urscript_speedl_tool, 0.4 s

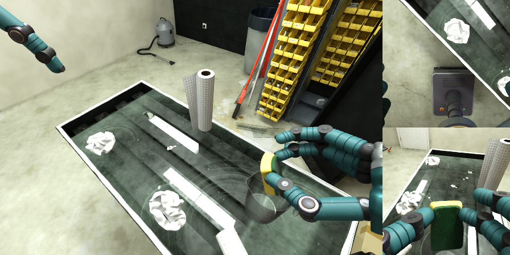R 195 381 223, -76 40 51, 54 -4 84, 42, tips 0 -36 232, 37 57 234, 0 35 235, -37 98 234. L -467 208 421, 0 100 0, 100 0 5, 202, tips 0 120 232, 37 -117 234, 0 -117 234, -37 -117 234. Camera 1537, -3 73 69, 100 4 0

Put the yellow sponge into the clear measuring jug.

speedl(in_tool([-0.073, 0.006, 0.028, 0.00, 0.00, 0.00]), a=5) # right
rq_move(220) # right
set_thumb([0.000, 0.000, 0.000]) # right
set_index([0.000, 0.000, 0.000]) # right
set_middle([0.000, 0.000, 0.000]) # right
set_ring([0.000, 0.000, 0.000]) # right
speedl(in_tool([0.000, 0.000, 0.000, 0.00, 0.00, 0.00]), a=5) # left
rq_move(0) # left
set_thumb([0.000, 0.000, 0.000]) # left
set_index([0.000, 0.000, 0.000]) # left
set_middle([0.000, 0.000, 0.000]) # left
set_ring([0.000, 0.000, 0.000]) # left
